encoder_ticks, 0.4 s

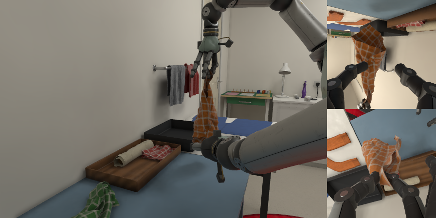R joints 144 6 -124 85 -71 55 87, 527 -48 411, 0 -1 -100, 28 96 -1, 0, tips 0 -10 145, 23 77 145, 0 3 148, -23 89 140. L joints 85 79 -125 128 12 10 -29, 477 142 180, 49 -83 -26, 86 51 1, 44, tips 0 32 145, 23 -102 129, 0 -30 146, -23 -103 129. Torso joints 707. Camera 283 869 448, 43 -88 -19, -90 -44 0
3688,2118,633,3018,1238,2674,3041,0,0,-10,145,23,77,145,0,3,148,-23,89,140,3012,2950,627,3501,2186,2157,1718,44,0,32,145,23,-102,129,0,-30,146,-23,-103,129,707

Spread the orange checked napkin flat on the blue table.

3686,2113,628,3007,1236,2676,3231,0,0,1,139,23,77,145,0,-16,138,-23,89,140,2970,2948,614,3530,2262,2092,1693,44,0,32,145,23,-102,129,0,-31,146,-23,-103,129,706
